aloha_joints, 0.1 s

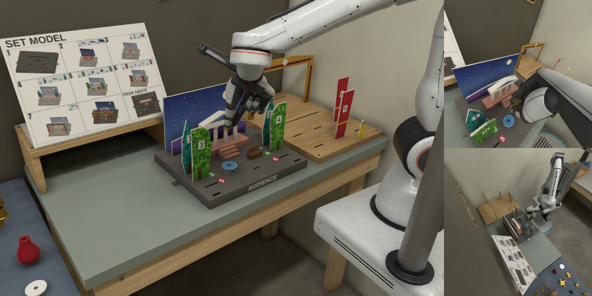R joints -51 -4 122 -68 76 113, 473 254 1001, 28 18 -94, 57 -82 1, 0, tips 21 56 176, 34 77 178, 9 73 177, -14 61 79, -31 60 72. Torso joints 456. Base. Camera -344 761 1436, 76 -44 -48, -50 -86 1
[-0.885, -0.066, 2.136, -1.191, 1.323, 1.978, 0.00, 0.021, 0.056, 0.176, 0.034, 0.077, 0.178, 0.009, 0.073, 0.177, -0.014, 0.061, 0.079, -0.031, 0.060, 0.072, 0.456, 0.000, 0.000, 0.000]

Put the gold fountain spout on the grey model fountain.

[-0.883, 0.017, 2.207, -1.208, 1.209, 2.142, 0.00, 0.023, 0.064, 0.174, 0.033, 0.071, 0.176, 0.009, 0.072, 0.176, -0.015, 0.060, 0.079, -0.031, 0.060, 0.072, 0.456, 0.000, 0.000, 0.000]
